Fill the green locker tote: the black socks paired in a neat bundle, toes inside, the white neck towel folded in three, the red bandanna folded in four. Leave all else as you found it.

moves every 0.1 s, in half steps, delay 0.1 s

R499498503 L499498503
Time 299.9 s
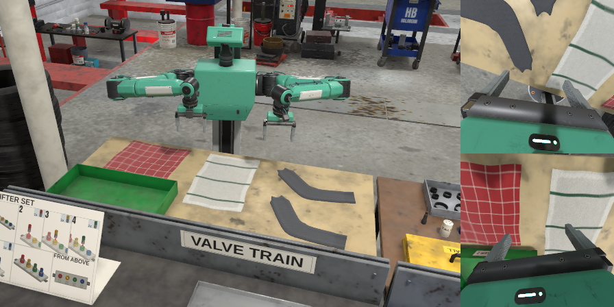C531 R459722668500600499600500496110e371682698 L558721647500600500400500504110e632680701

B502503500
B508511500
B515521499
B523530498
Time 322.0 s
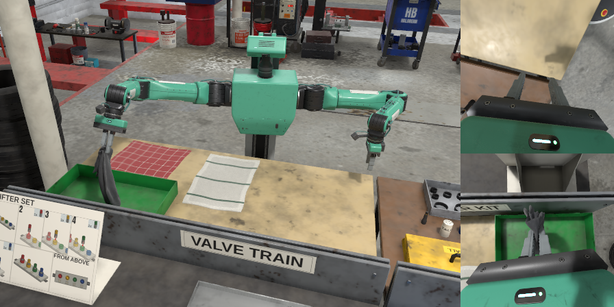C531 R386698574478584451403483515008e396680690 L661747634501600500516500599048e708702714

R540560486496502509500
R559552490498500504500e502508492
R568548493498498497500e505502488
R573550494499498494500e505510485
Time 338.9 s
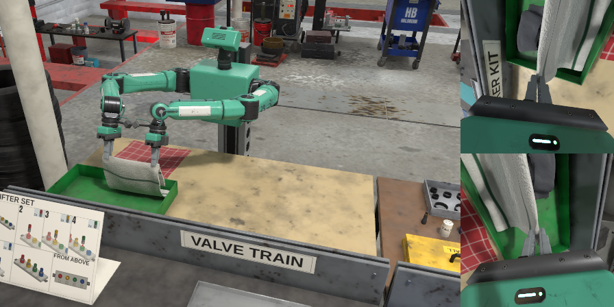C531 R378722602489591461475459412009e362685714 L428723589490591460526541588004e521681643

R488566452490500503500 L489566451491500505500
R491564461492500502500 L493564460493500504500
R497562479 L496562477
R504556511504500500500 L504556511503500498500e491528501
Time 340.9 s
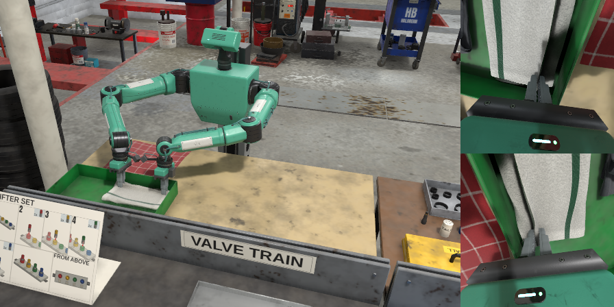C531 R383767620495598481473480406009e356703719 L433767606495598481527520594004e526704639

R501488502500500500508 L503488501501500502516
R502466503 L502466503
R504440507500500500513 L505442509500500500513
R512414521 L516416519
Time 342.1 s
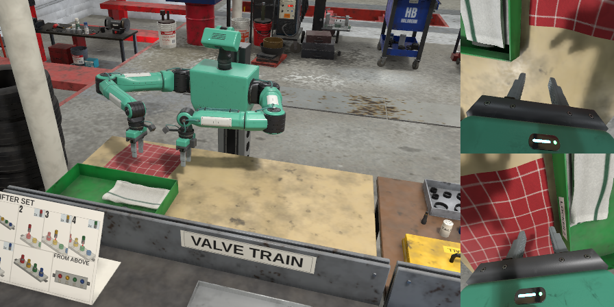C531 R399745654497599489469488406047e346691736 L457745635497599488531512594047e552691636

R561502615510504497500e485496534 L586504598511504496500
R561502615510504497500e488492530 L586504598510504497500
R558504614510504497500 L585504596510504497500
R551504598510502497500 L572504583510502497500
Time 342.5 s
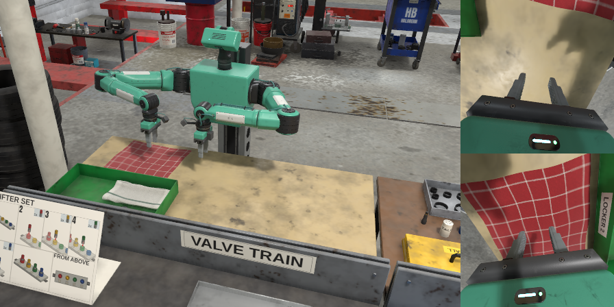C531 R411745679498600495466494406047e343690744 L475746656498600495534505594047e566692637

R539502574508502498500 L556504564508502498500
R522500541 L530502536
R508500514 L510500513
hold
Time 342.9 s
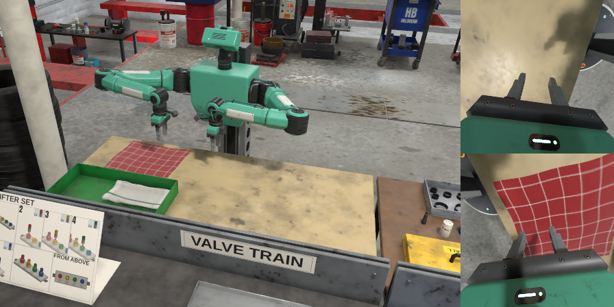C531 R419746696499600499465499406047e342691747 L487747670499600500535501593047e574693638

hold
B500499500
B503491501
B508477502
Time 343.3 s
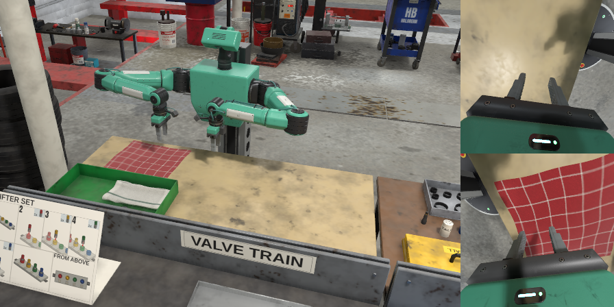C531 R419746696500600500465500406047e342691747 L487747670500600500535500594047e574693638

B513464503
R489504502501500497500 L489500502 B516456504
B517454505
B515459504
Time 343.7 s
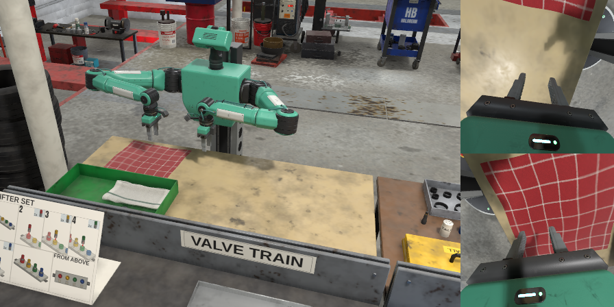C531 R405746695500600500466500406047e327691746 L473747670500600500535500594047e560693639

B510471503
B504487501
R511494503 B503491501
B506481502
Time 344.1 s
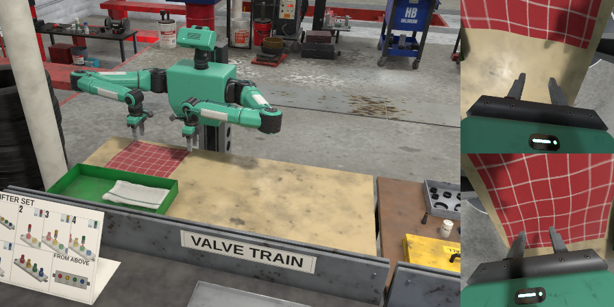C531 R390747695501600500466500406047e313691744 L459747670500600500534500594047e548693640

B511466504
B514456505
B516452505
B514457505
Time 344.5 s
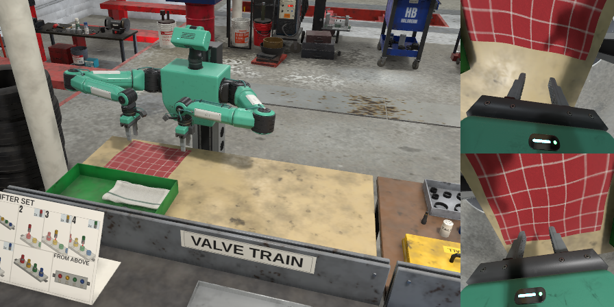C531 R379746694500600500467500405047e300691743 L447747670499600500533500595047e535694641

B510468504
B505483502
hold
hold
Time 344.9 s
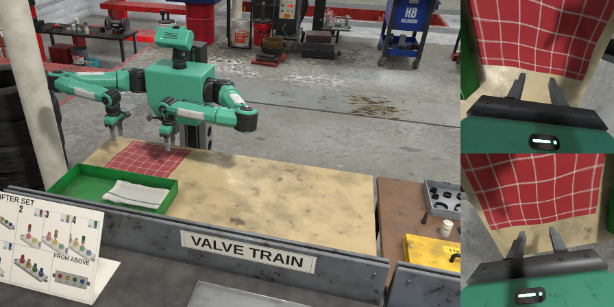C531 R363746693501600500468500405047e285691741 L432747671500600500532500595047e522693642

hold
hold
hold
hold
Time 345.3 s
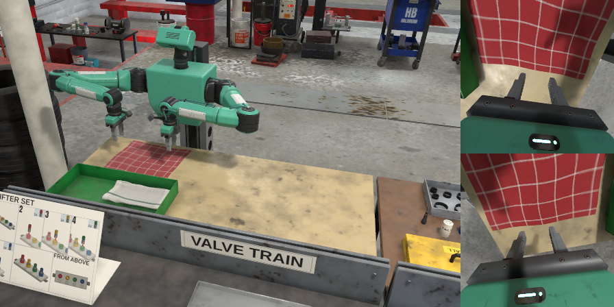C531 R365746693500600500469500405047e285691742 L433747670500600500532500595047e521693642

hold
R503502501 L503502501
R502524499 L503524501
R498550497 L502550499
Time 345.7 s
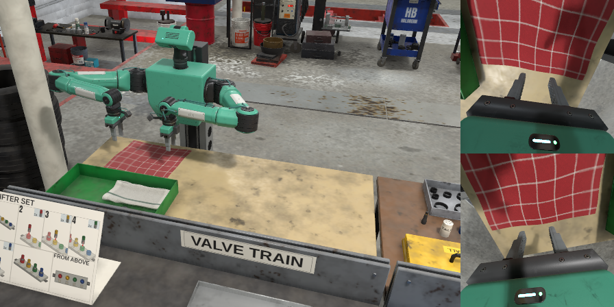C531 R364747693500600500468500405047e285691742 L433747670500600500532500595047e521694642

R497566495 L502566499
R499574494498502501500 L503574498
R500566496 L503566501
R500556500e501520495 L503556501
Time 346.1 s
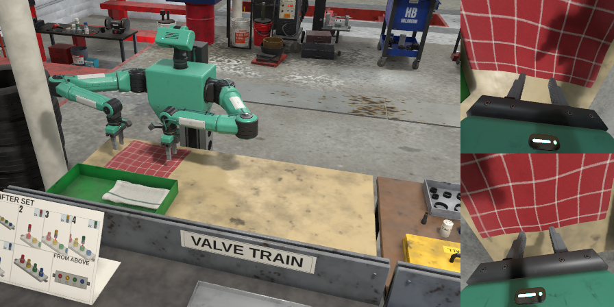C531 R364760692500600500468500405047e285698740 L433761670500600500532500595047e522702642

R501548502e503518494 L501546502e500522500
R501542502 L501542502500502500500
R501524502 L501524502
L501508502
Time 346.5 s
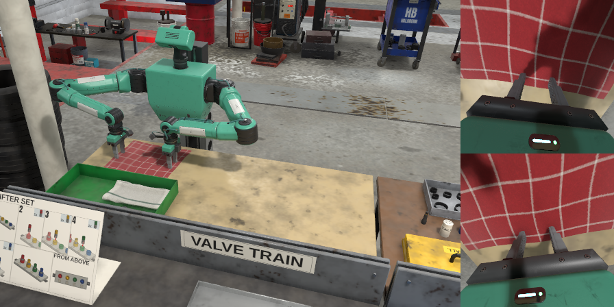C531 R363772691500600500468500405047e285703739 L433773670500600500532500595047e521708642

hold
hold
R501506502502500499490 L501506502500500500490
R501504502
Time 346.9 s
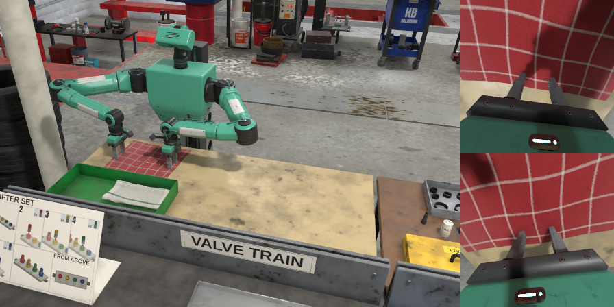C531 R364772692500600499468499405047e285703739 L433773670500600500532500595047e521708642

L501504502
hold
hold
hold
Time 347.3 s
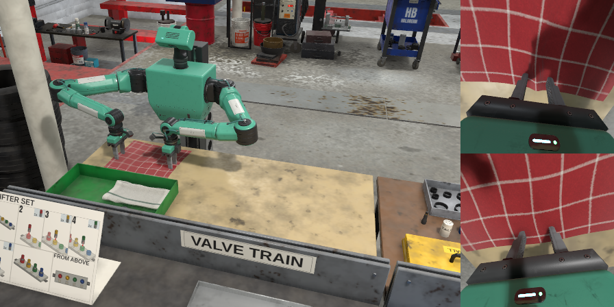C531 R364772691500600499468499405042e285703739 L433773670500600500532500595037e521708642

hold
hold
R501504502500500500490 L501504502500500500490
R499504503
R498504504502500499490 L498504501500500500490
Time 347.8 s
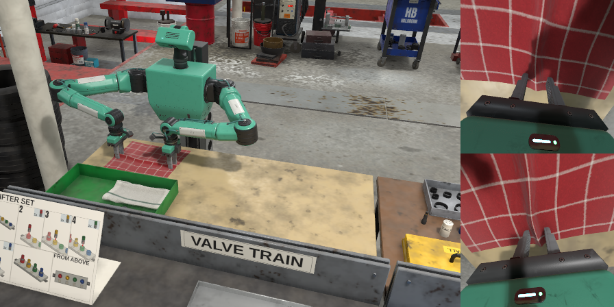C531 R363772691500600499468499405028e285703739 L433773670500600500532500595032e521708642

L497504502500500500490
R498504504500500500491 L497504502501500502490
L498504504501500502491
R498504504502500499495 L498506504500500500494
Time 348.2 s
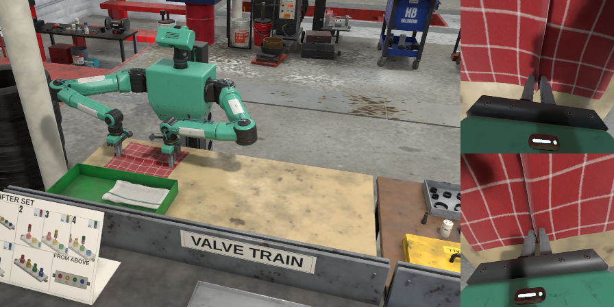C531 R363772692500600499468499405008e285703740 L433773670500600500532500595013e520708642

hold
R498504504 L498504501
hold
L499504503
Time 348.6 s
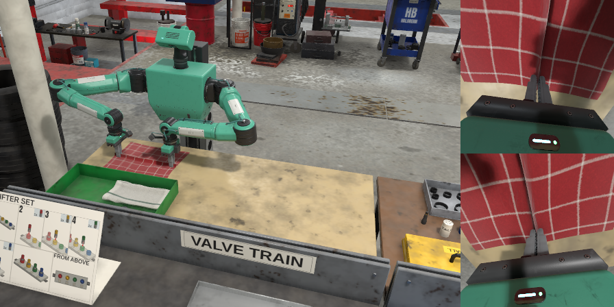C531 R363772692500600500468500405002e285703740 L433773670500600500532500595004e520708641

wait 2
R499476505503500501500 L501476506504500500500
R501446509506500499500 L501446509506500499500
R503424510508500498500 L502424511506498499495
R506414510508500498500 L505416513508498498500
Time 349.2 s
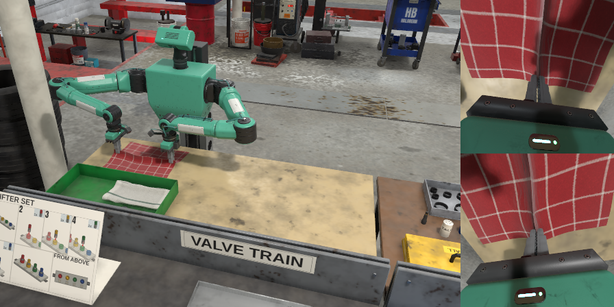C531 R362765693501600503468503405002e284701741 L432765671501600503532497595003e520706641

R506412510509500499500 L505414513510500497500
R507414512511498498500e506458494 L505416516511500498500
R508418521511498496500e505458501 L507420524512500497500
R510424533514500496500 L511424535513498495500e495460503
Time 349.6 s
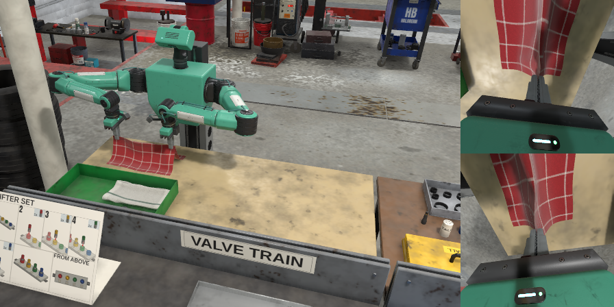C531 R364746695502599510469510405002e285692741 L433747674502599510531490594002e521697642

R515432549518500494500 L515432554516498495500e498464504
R520440565519498493500 L521440571520498495500
R524454576520498495500 L525454583522498494500
R525466583522498494500 L526466587521500492500
